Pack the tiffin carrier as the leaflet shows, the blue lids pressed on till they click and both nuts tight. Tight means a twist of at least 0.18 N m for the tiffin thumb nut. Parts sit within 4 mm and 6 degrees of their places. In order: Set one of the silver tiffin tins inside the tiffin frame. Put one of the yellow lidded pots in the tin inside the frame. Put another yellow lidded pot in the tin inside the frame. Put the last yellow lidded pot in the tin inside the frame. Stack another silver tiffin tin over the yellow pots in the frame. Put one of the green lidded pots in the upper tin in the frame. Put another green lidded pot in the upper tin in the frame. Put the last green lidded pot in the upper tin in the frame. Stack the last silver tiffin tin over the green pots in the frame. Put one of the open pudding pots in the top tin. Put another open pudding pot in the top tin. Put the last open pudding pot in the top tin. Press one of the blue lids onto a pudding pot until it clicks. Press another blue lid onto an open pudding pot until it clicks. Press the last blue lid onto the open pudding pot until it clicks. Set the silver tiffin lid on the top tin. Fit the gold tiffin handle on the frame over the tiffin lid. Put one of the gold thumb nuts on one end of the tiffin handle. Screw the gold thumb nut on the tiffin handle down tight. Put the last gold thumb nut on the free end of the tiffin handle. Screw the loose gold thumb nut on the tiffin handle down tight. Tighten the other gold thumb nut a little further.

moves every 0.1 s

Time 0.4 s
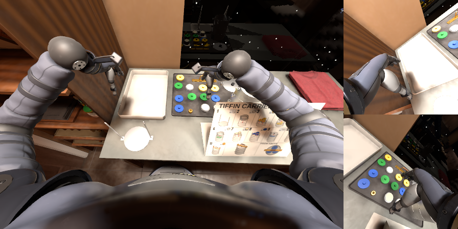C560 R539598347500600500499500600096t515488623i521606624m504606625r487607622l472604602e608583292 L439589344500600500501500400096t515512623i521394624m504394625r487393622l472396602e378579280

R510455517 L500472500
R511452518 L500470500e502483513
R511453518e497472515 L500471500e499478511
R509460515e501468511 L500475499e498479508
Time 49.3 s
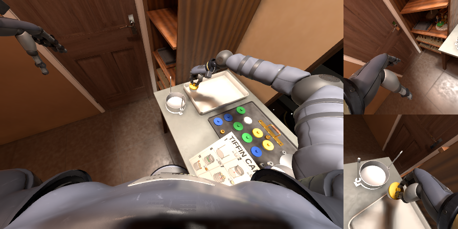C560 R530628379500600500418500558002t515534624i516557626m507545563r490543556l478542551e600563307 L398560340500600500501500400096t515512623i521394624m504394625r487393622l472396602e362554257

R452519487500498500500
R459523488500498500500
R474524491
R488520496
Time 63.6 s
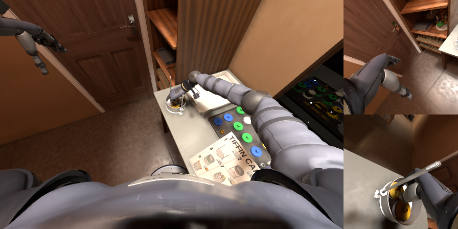C560 R505656361500600500402500480003t515534625i516559626m507545563r490543556l478541551e574583311 L398560340500600500501500400096t515512623i521394624m504394625r487393622l472396602e362554257

Rt500498500i499502500
Rt500497500i500503500
Rt500496500i499504500
R500500500t500495500i499506500m500499505r500500503l500499501
R500499500t500497500i499504500m500499504r500499504l501498505
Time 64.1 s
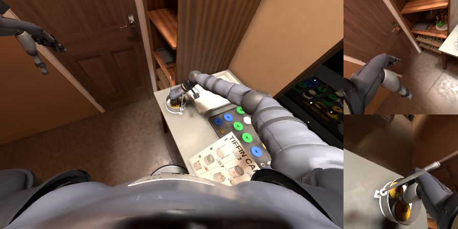C560 R505656361500600500402500480010t514529625i515563626m507545563r490542556l478541551e574583311 L398560340500600500501500400096t515512623i521394624m504394625r487393622l472396602e362554257

R500494500t501496500i500504500m500499508r500498507l500499504
R500487500m499500505r500499504l500499503
R501479500r500500504l500500502e508487504
R505473502500501500500m500500502r500500502
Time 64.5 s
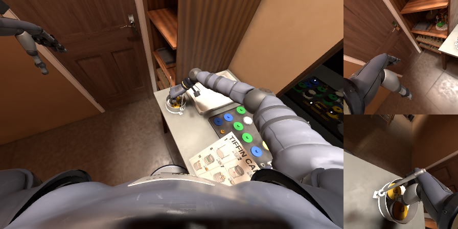C560 R505651361500600500402500480015t515526625i515568626m506544571r490541563l478540556e576581312 L398560340500600500501500400096t515512623i521394624m504394625r487393622l472396602e362554257

R519473509500504500500m500500502r500500502l501500502
R533477514499508500500m500500502r500500502
R544481517499512500500m500500502r500500502l500500502
R550485517500514500500m500500502l500500502e532488490
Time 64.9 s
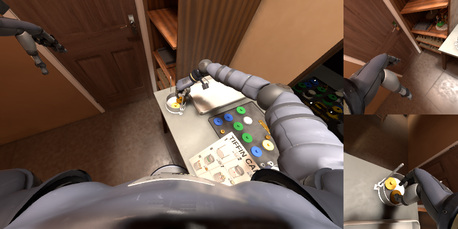C560 R517641367500600500400500491016t515525625i515568626m506543573r490541565l479540558e586575310 L398560340500600500501500400096t515512623i521394624m504394625r487393622l472396602e362554257

R552489515500517500500r500499501e534489487
R551491512500519500500e533491485
R548493507500519500500e532493483
R545494504500519500500e532492479
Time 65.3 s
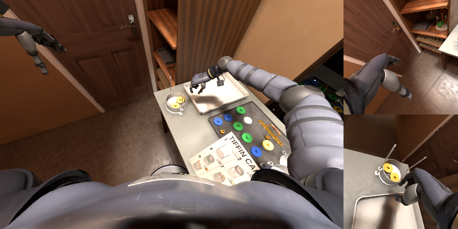C560 R538637372500600500402500518015t515525625i515568626m506543574r490540566l478539559e600571304 L397560340500600500501500400096t515512623i521394624m504394625r487393622l472396602e362554257

R542496501500520500500
R541497499500520500500
R539497496500519500500
R537497494500519500500
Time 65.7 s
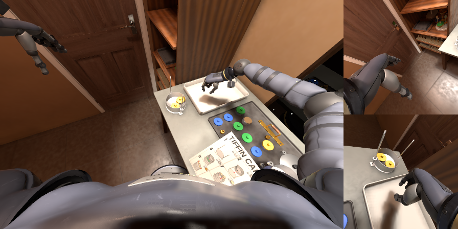C560 R554635372500600500409500542015t515525625i515568626m506543574r490540566l478539559e612568294 L397560340500600500501500400096t515512623i521394624m504394625r487393622l472396602e362554257

R536498492500519500500
R535499490500519500500e522487477
R534499488500519500500e521488475
R533499486500520500500e520489473
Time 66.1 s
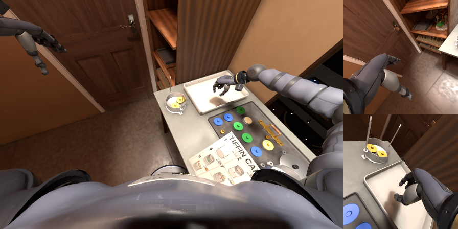C560 R569634368500600500425499566015t515525625i515568626m506543574r490540566l478539559e622564284 L397560340500600500501500400096t515512623i521394624m504394625r487393622l472396602e362554257

R533500483499520500500
R533500482500519500500
R533501480500519500500
R532501478499520500500
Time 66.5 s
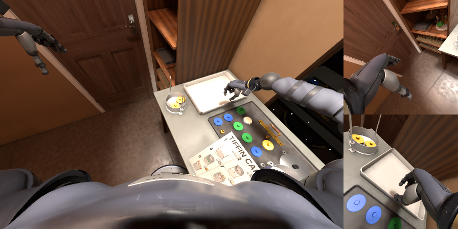C560 R583634361500600500447499585015t515525625i515568626m506543574r490540566l478539559e630560272 L397560340500600500501500400096t515512623i521394624m504394625r487393622l472396602e362554257

R532501475499520500500
R532502473500519500500
R533503470500519500500
R533504467500520500500
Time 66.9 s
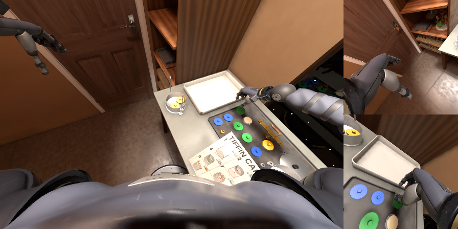C560 R599635349500600500477500597016t515525625i515568626m506543574r490540566l478539559e635556257 L397560340500600500501500400096t515512623i521394624m504394625r487393622l472396602e362554257

R534505463499520500500
R534505460499519500500
R533506458500519500500
R532507456500518500500
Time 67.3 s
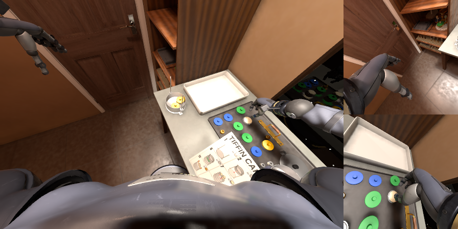C560 R614637332500600500506500600016t515525625i515568626m506543574r490540566l478539559e637550242 L397560340500600500501500400096t515512623i521394624m504394625r487393622l472396602e362554257

R532508454500516500500
R531510453499514500500e498486466
R529511452499513500500e496489467
R527512453500512500500
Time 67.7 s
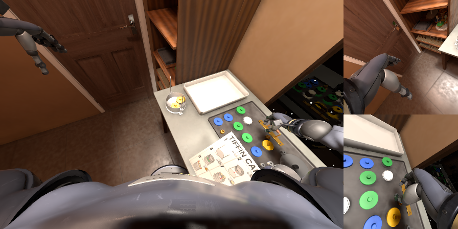C560 R627641312500600500527500596016t515525625i515568626m506543574r490540566l478539559e636544227 L398560340500600500501500400096t515512623i521394624m504394625r487393622l472396602e362554257

R525516454500510500500
R521518459500508500500
R514518471500505500500
R508516484
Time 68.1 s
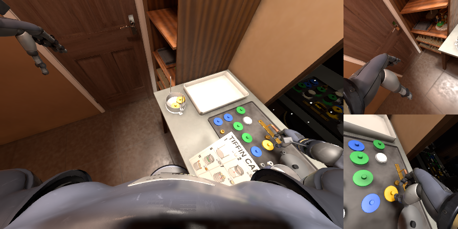C559 R635649295500600501539500592016t515525625i515568626m506543574r490540566l478539559e634543217 L398560340500600500501500400096t515512623i521394624m504394625r487393622l472396602e362554257

R504510493499501500500
hold
hold
hold
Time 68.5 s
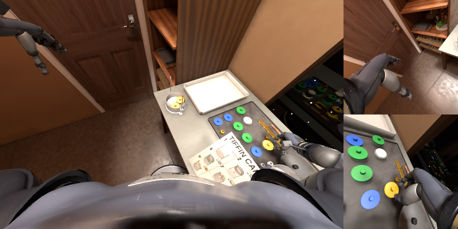C560 R636651293500600500539500592016t515525625i515568626m506543574r490540566l478539559e634544217 L397560340500600500501500400096t515512623i521394624m504394625r487393622l472396602e362554257

hold
hold
R498507504500500499500t500506500i500494500
R495513507
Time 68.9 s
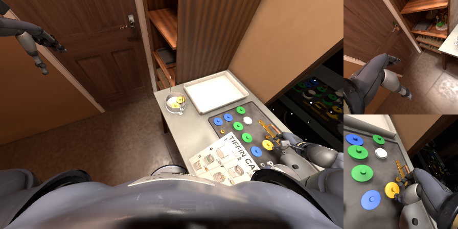C559 R636653294500600500539500592012t515528625i515565626m506543574r490540566l478539559e635545218 L398560340500600500501500400096t515512623i521394624m504394625r487393622l472396602e362554257

R496515506i500493500
R498514502t500505500i501493500
R499509500t500505500i501493500
Rt499500500i501493500
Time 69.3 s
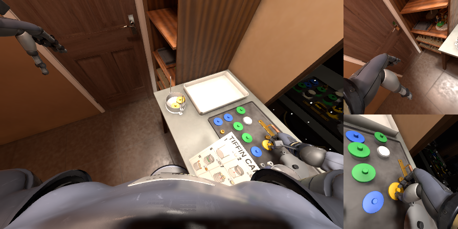C560 R635657295501600500539500592004t515532625i516558626m506543574r490540566l478539559e636548222 L397560340500600500501500400096t515512623i521394624m504394625r487393622l472396602e362554257

Ri501493499
R500501500500500500500t500506498i501494498
Rt501512497i501491496m500500498r500500498l501500498
Rt502516495i502489495m500500497r500500497
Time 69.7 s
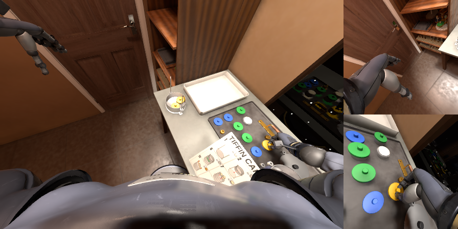C560 R635658295501600500539500592004t515531625i516556626m506544574r490540566l479539559e636548222 L398560340500600500501500400096t515512623i521394624m504394625r487393622l472396602e362554257

Rm500500497l501500497
Rt501514496i502488496m500500497r500500497
Rm500500497r500500497l500500498
Rm500500497r500500497l500500498
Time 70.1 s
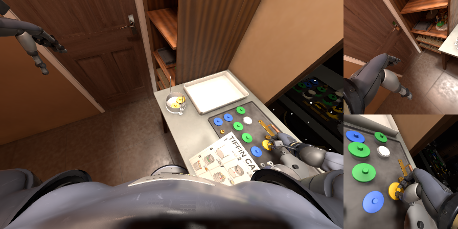C560 R635658295501600500539500592002t515533624i516556626m506544569r490540562l479540556e636548222 L398560340500600500501500400096t515512623i521394624m504394625r487393622l472396602e362554257

R500499500
R500489500m500500497r500500497l500501498
R499475501
R496462505t502513496m500500497r500501497l500501498
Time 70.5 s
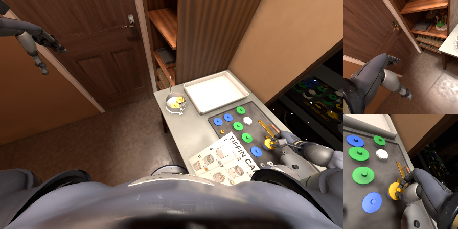C560 R634651296500600500540500592002t515533624i516557626m506544566r491540559l479541553e635546219 L397560340500600500501500400096t515512623i521394624m504394625r487393622l472396602e362554257

R491454512
R484454522m500500497l500501498
R479458530500501500500m500501498r499501499
R475463535
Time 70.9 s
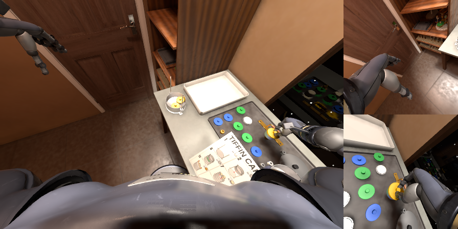C559 R628632306501600500540499591003t515533624i516557626m507544563r490541557l478542551e634538218 L398560340500600500501500400096t515512623i521394624m504394625r487393622l472396602e362554257

R473467536
R471471537500501500500m500500499r500501499
R469474538
R467476539500501501500
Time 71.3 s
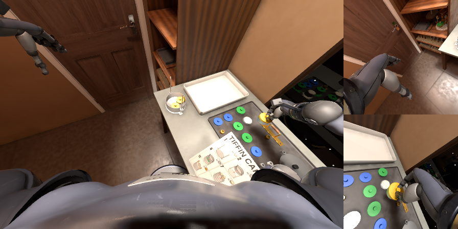C559 R617621320501600500541500591003t515533624i516557626m507545563r490542556l478542551e636542228 L397560340500600500501500400096t515512623i521394624m504394625r487393622l472396602e362554257

R466477539500501501500
R465479538500502500500
R463480538
R462482537500501500500
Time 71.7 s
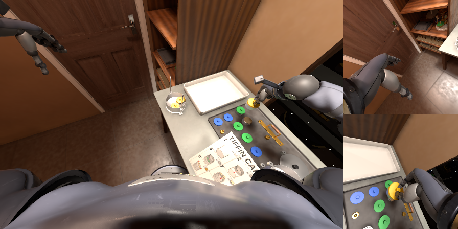C560 R599611338500600500543500590003t515533624i516557626m507545563r490542556l478542551e637551248 L397560340500600500501500400096t515512623i521394624m504394625r487393622l472396602e362554257

R461483536500502500500
R459484535e484512556
R457486534501502500500
R456487533501502500500
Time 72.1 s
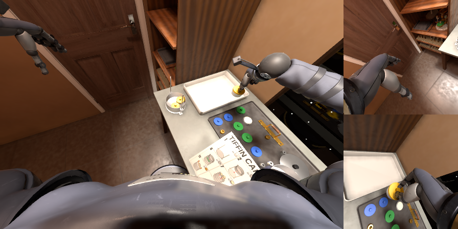C560 R582605353500600500546500589003t515533624i516557626m507545563r490542556l478542551e630556271 L397560340500600500501500400096t515512623i521394624m504394625r487393622l472396602e362554257

R455488531500502500500
R454488529500502500500
R452489527500502500500
R451491524500502500500e461499544
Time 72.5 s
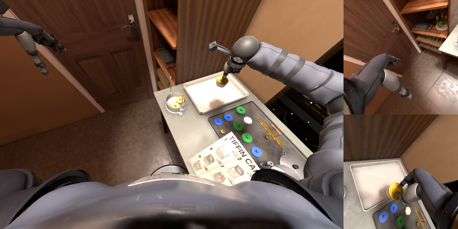C560 R564600364500600500548500588003t515533624i516557626m507545563r490542556l478542551e616559292 L397560340500600500501500400096t515512623i521394624m504394625r487393622l472396602e362554257

R449492522501503500500e458497541
R448493519e456498537
R447494517500502500500e454499533
R447495514500502500500e453498529
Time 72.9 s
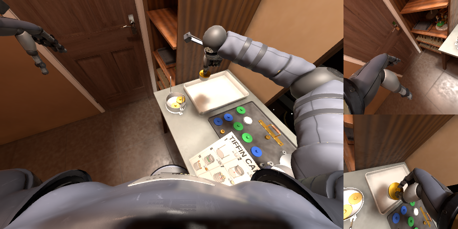C560 R539597373500600500552500586003t515533624i516557626m507545563r490542556l478542551e598559308 L398560340500600500501500400096t515512623i521394624m504394625r487393622l472396602e362554257

R446497511500502500500e452498525
R445499507500502500500e451500521
R445502505501502500500e451500517
R447511502
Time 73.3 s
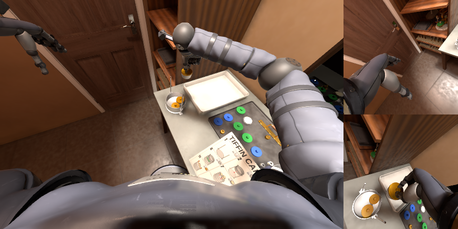C560 R519597376500600500554500584003t515533624i516557626m507545563r490542556l478542551e577558318 L398560340500600500501500400096t515512623i521394624m504394625r487393622l472396602e362554257

R451521499500501500500
R460534497
R469543497500501501500
R482550498e482522497
